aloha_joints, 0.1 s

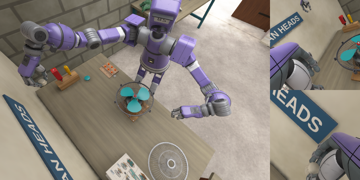R joints 116 24 -26 36 33 -92 -3, 666 -341 499, 1 0 -100, 100 -5 1, 22, tips 15 27 124, 24 64 125, 7 65 125, -11 43 55. L joints 39 60 14 104 106 -90 -39, 419 322 353, 16 -26 -95, -47 83 -31, 28, tips 15 -25 124, 24 -69 125, 6 -68 125, -10 -40 66. Torso joints 490. Base. Camera 775 180 1040, -48 -18 -86, -48 88 8
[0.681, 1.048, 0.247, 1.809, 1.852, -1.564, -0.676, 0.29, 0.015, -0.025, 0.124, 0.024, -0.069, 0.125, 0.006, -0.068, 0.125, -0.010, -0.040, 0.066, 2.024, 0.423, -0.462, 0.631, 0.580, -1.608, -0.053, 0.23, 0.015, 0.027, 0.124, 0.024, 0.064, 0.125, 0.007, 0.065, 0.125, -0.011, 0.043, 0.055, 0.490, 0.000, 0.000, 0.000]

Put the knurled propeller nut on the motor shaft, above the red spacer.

[0.674, 1.044, 0.236, 1.798, 1.848, -1.562, -0.683, 0.30, 0.015, -0.025, 0.124, 0.023, -0.069, 0.126, 0.006, -0.069, 0.126, -0.010, -0.040, 0.065, 2.009, 0.409, -0.436, 0.611, 0.549, -1.597, -0.067, 0.08, 0.016, 0.045, 0.119, 0.023, 0.056, 0.123, 0.006, 0.057, 0.122, -0.010, 0.043, 0.055, 0.492, 0.000, 0.000, 0.000]
